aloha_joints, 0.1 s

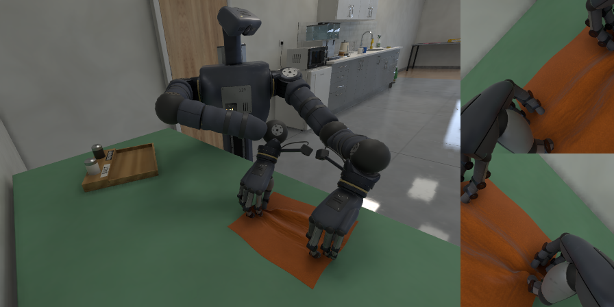R joints 93 0 -105 83 -117 96 -57, 556 29 13, 1 -1 -100, 78 -63 2, 20, tips 16 35 121, 21 62 124, 4 78 124, -12 70 122, -28 72 109. L joints 61 17 -32 55 64 -78 -43, 695 147 15, 1 -1 -100, -52 86 -2, 45, tips 15 -10 124, 21 -63 126, 4 -77 125, -12 -56 122, -28 -67 110. Torso joints 575. Base. Camera 1077 -48 444, -90 0 -43, 4 100 -7
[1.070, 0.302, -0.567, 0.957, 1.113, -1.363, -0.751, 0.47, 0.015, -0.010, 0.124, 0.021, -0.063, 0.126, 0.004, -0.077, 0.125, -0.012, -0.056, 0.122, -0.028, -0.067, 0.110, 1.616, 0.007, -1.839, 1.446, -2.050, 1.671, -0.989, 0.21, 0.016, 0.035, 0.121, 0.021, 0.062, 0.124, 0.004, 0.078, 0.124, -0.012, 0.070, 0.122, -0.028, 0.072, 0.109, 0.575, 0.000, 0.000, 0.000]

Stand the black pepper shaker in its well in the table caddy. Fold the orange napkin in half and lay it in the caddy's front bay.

[1.068, 0.303, -0.568, 0.951, 1.110, -1.364, -0.754, 0.36, 0.016, -0.020, 0.123, 0.021, -0.057, 0.125, 0.004, -0.075, 0.125, -0.012, -0.063, 0.122, -0.028, -0.066, 0.110, 1.610, 0.004, -1.840, 1.443, -2.047, 1.667, -0.989, 0.10, 0.016, 0.039, 0.121, 0.021, 0.057, 0.123, 0.004, 0.070, 0.124, -0.012, 0.066, 0.122, -0.028, 0.068, 0.109, 0.574, 0.000, 0.000, 0.000]
